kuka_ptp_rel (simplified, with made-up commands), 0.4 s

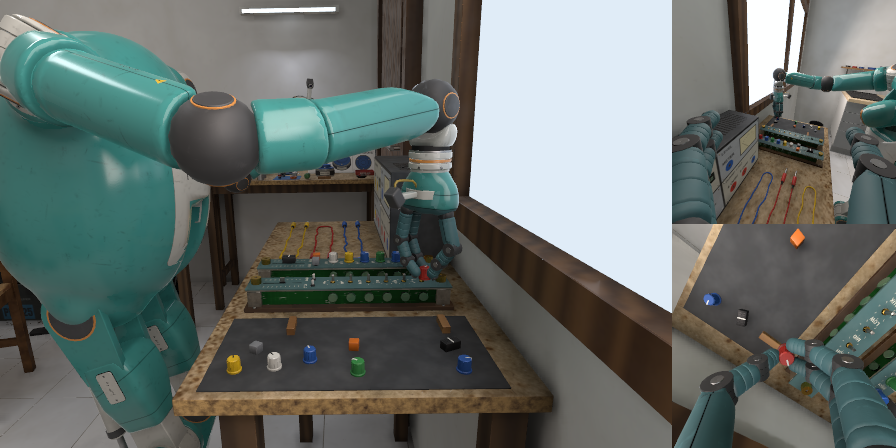R joints 67 43 -45 73 -112 99 85, 554 -231 96, 0 -1 -100, -66 75 -1, 6, tips 0 -12 145, 12 10 146, -12 12 147. L joints 19 38 37 111 -60 91 -128, 368 293 339, 29 -96 -7, -96 -29 4, 126, tips 0 75 145, 12 -74 147, -12 -74 147. Torso joints 486. Base. Camera 425 -809 314, -1 97 -25, 100 1 -2

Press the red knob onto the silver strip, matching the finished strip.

R: PTP_REL {A1 1.34, A2 -9.25, A3 3.10, A4 -4.00, A5 -6.13, A6 2.62, A7 39.79}
R: GRIP(0.0)
